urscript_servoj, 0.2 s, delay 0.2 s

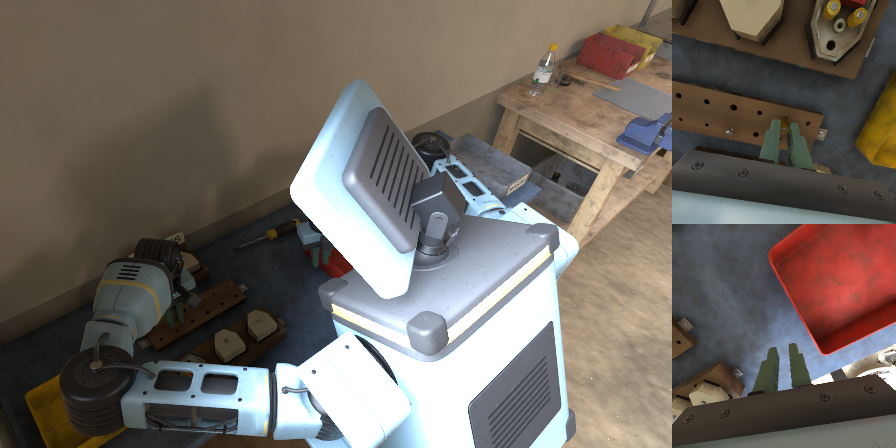R joints 122 21 -90 110 94 -90 107, 421 -35 98, 0 1 -100, -30 -95 0, 15. L joints 128 55 -106 101 -86 81 46, 513 316 56, -1 0 -100, -1 100 0, 12. Torso joints 391. Base. Camera -166 515 973, 52 -52 -68, -66 -75 7
servoj([2.1283, 0.3660, -1.5687, 1.9215, 1.6427, -1.5688, 1.8646]) # right
rq_move(219) # right
servoj([2.2323, 0.9662, -1.8535, 1.7702, -1.4990, 1.4194, 0.7966]) # left
rq_move(228) # left
set_torso([0.391])
set_base([0.000, 0.000, 0.0000])

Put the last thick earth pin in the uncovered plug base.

servoj([2.1286, 0.3660, -1.5685, 1.9228, 1.6427, -1.5689, 1.8659]) # right
servoj([2.2948, 1.0028, -1.8145, 1.8196, -1.4573, 1.5019, 0.8095]) # left
rq_move(254) # left
